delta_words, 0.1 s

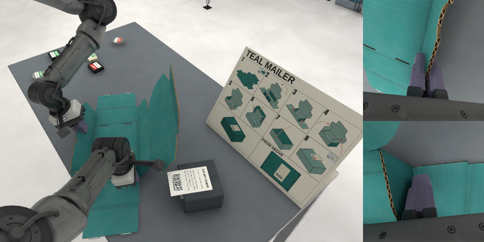R -147 705 428, 13 98 17, 12 16 -98, 0. L -336 698 618, 37 93 5, -92 38 -12, 3. Base. Camera 751, 0 73 68, 100 0 0

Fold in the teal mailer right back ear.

R left 10 down 3 away 22 tipnear 9 tipleft 2 open 1 L down 1 tipaway 0 close 3 B500500500
